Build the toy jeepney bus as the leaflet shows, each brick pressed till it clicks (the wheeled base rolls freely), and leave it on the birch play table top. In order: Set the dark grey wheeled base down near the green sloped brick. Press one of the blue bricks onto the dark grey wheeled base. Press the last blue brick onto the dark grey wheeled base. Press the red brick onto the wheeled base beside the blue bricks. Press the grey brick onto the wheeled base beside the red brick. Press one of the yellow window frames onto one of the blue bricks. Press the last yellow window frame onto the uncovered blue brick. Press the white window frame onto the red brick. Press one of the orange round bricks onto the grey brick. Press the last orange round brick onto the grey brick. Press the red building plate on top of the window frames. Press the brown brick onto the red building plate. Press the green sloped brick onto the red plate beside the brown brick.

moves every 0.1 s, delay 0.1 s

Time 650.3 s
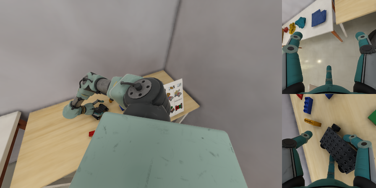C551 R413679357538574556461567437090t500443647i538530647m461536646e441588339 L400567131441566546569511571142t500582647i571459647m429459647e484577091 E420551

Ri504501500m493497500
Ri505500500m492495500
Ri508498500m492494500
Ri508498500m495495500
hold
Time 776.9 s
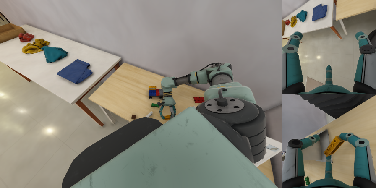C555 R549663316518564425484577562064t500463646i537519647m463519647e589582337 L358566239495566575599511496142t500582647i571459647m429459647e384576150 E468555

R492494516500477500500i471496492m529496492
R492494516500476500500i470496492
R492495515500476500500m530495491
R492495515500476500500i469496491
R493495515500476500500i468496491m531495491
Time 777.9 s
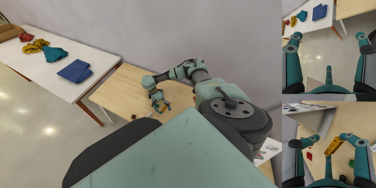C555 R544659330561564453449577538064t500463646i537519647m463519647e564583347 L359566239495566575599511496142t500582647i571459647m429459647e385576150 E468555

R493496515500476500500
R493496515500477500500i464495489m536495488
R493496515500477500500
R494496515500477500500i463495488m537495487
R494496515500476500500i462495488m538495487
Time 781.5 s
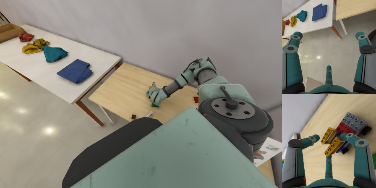C555 R526664376502563578500578437064t500463646i536520647m464520647e576581344 L359566239495566575599511496142t500582647i571459647m429459647e384576150 E468555

R502503500494500502500
R502503500
R501503500
R501502500
R501502499
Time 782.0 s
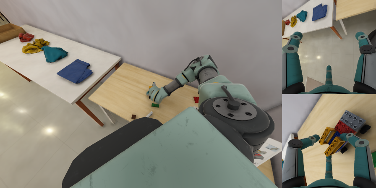C555 R526666377500568574499574432064t500463646i536520647m464520647e576579345 L359566239495566575599511496142t500582647i571459647m429459647e384576150 E468555

R501502499i455495481
Rm546495481
hold
hold
R500502500
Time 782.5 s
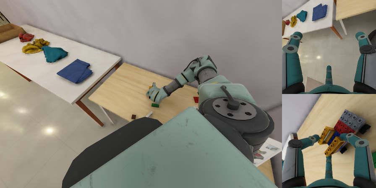C555 R526667377500568574499574432064t500463646i536520647m464520647e576579345 L359566239495566575599511496142t500582647i571459647m429459647e385576150 E468555

R500504500
R501507499i454496481m546496481
R502508499
R502510499
R502510500
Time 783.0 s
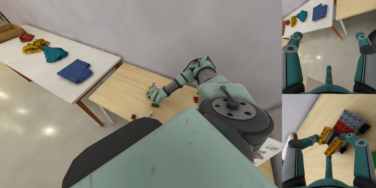C555 R525668377500567574499574433064t500463646i536519647m464520647e575580345 L358566239495566575599511496142t500582647i571459647m429459647e385576151 E468555

R503512500
R503513500
Ri454499482m547499482
hold
R504506501
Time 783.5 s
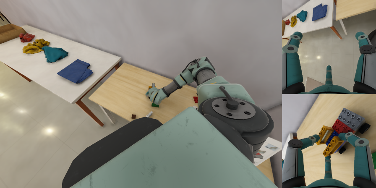C555 R525669377500567574499574433061t500463646i536516645m463516646e575581346 L359566240495566575599511496142t500582647i571459647m429459647e384575151 E468555

R505501501i454502483
R505497503i454503483m547502482
R504494503i454503483m548502482
R502495503i453503483m548502481
Rm548500481
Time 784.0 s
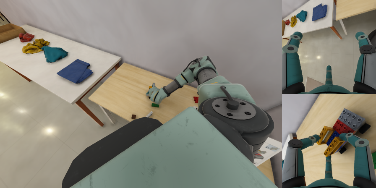C555 R526667377500568573499573432065t500463646i536521647m464521647e576580345 L359566239495566575599511496142t500582647i571459647m429459647e384575150 E468555

hold
Ri453497481m548496480
hold
Ri453495480m547495480
Rt500493500i457498483m543498483
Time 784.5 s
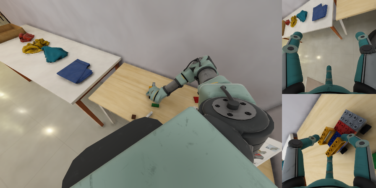C555 R526667377500568574499574432066t500463646i536524647m464524647e576580345 L358566239495566575599511496142t500582647i571459647m429459647e385576150 E468555

R502500500t500485500i463503487m536502487
R502499501t500484500i467505488m533504488
R502499501i469504489m531504489
Ri470504490m530504490
R502499500i471504491m529504491
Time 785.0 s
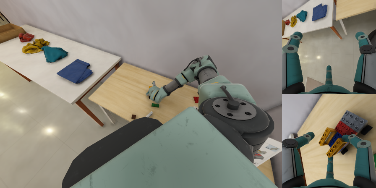C555 R526666378500567574499574433081t500447647i536528646m463528646e576579345 L359566239495566575599511496142t500582647i571459647m429459647e385576150 E468555

Ri473502493m529503492
Rt500497500i478503495m524504494
Ri480502496m522503495
Ri482502497m520502496
Ri483502497m518502497
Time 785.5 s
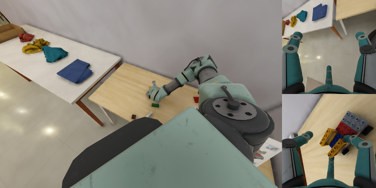C555 R526666378500567574499574433086t500444646i537531646m464532645e577579345 L359566239495566575599511496142t500582647i571459647m429459647e385576150 E468555

Ri485502498m516502498
Ri487502498m513502498
Ri489502499m512502499
Ri491502500m509502499
Ri493502500m507502500
Ri495501500m505502500
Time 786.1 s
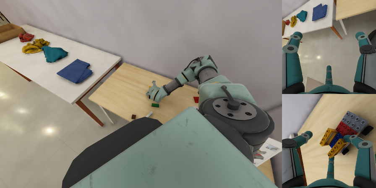C555 R526666378500567574499574433087t500443646i538531646m463532646e577579345 L359566239495566575599511496142t500582647i571459647m429459647e385576150 E468555

Ri497501500m503501500
Ri499501500m501501500
Ri501502500m499501500
Ri503502500m498502500
Ri505502500m496501500
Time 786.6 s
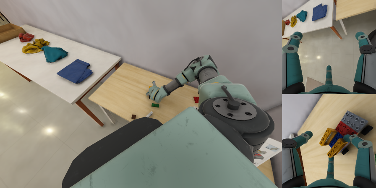C555 R526666378500568574499574432088t500443646i539531647m461532647e577579345 L359566239495566575599511496142t500582647i571459647m429459647e384576150 E468555

Ri506500500m493498500
Ri508497500m491497500
Rm493497500
hold
R501497500i502499500m498499500
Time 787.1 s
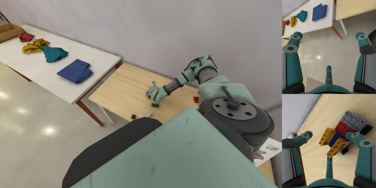C555 R526666378500568574499574432097t500443646i548529647m452529647e577579345 L359566239495566575599511496142t500582647i571459647m429459647e384576150 E468555

R501490500
R501481500m499500500
R501473499e507484502
R501470499
R501477500
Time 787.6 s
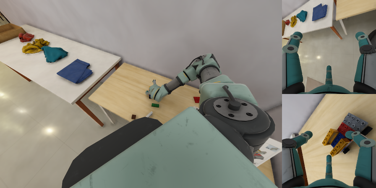C555 R526660378500568574499574432097t500443646i549528647m451528647e579574345 L359566239495566575599511496142t500582647i571459647m429459647e384576150 E468555

hold
hold
hold
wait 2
R500493495500505500500t500503500i497498500m503498500
R498488490499509500500t500513500i484491499m516491499
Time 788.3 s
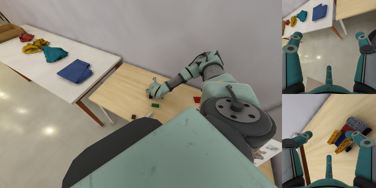C555 R526655378501568574498574432097t500444646i549528647m451528647e580573345 L359566239495566575599511496142t500582647i571459647m429459647e384576150 E468555

R496487485498515500500t500503500i496497500m504497500
R495491481498520500500t500514499i483490498m517490498
R495495480498523500500t500496500i506503500m494503500
R495497479498524501500
R495498479497524501500e468510507
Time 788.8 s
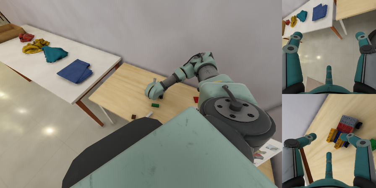C555 R524652371519570569481572433074t500453646i538522646m462522646e571577347 L359566239495566575599511496142t500582647i571459647m429459647e385576150 E468555

R496500479497524501500e467505508
R496500479497524501500e466502508
R496501479498524501500e467501507
R496501479498524501500
R497502480498525502500
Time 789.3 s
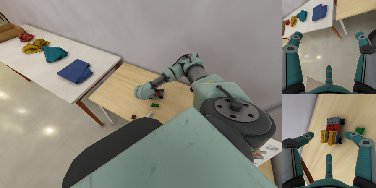C555 R523652361542573554454569443089t500447647i545526646m454526646e557579350 L359566239495566575599511496142t500582647i571459647m429459647e385576150 E468555

R497502480498525502500
R497502480498525502500
R497503480498524502500
R497503480498524502500
R497504480498524502500
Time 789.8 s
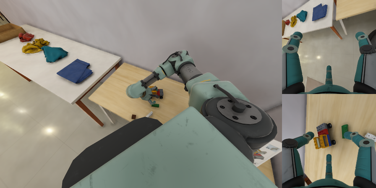C555 R521654351557576533434566463089t500447647i545526646m454526646e547576352 L359566239495566575599511496142t500582647i571459647m429459647e385576150 E468555

R497504480499524503500
R497504481499524503500
R498504481499524503500e496503499
R498504481499524503500e498503499
R498505480499524503500e500506498
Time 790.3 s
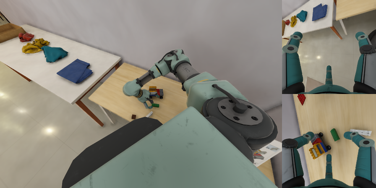C555 R520656343561578512423563485089t500447647i545526646m454526646e544576352 L359566239495566575599511496142t500582647i571459647m429459647e385576150 E468555

R497505481500524503500
R498505481500524503500
R498506481500524503500
R498506481500523503500
R498507481500523503500
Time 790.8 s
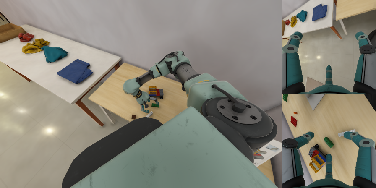C555 R518659334558580490421559514089t500447647i545526646m454526646e545578351 L359566239495566575599511496142t500582647i571459647m429459647e385576150 E468555

R499507482501524503500
R499508482501524503500
R499508482501524503500
R499510483501524503500
R499511483501523502500
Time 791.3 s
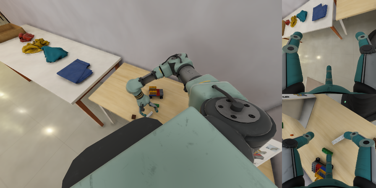C555 R517663326548583471429556543089t500447647i545526646m454526646e551581350 L359566239495566575599511496142t500582647i571459647m429459647e385576150 E468555

R500514486501520502500
R500515489501516502500
R501512493501510501500
hold
hold
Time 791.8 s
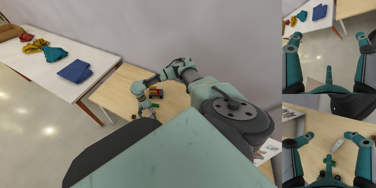C555 R516669320538584462441554560089t500447647i545526646m454526646e555584348 L359566239495566575599511496142t500582647i571459647m429459647e385576150 E468555

hold
R505504503
R510511507
R512519509501501501500
R511524508
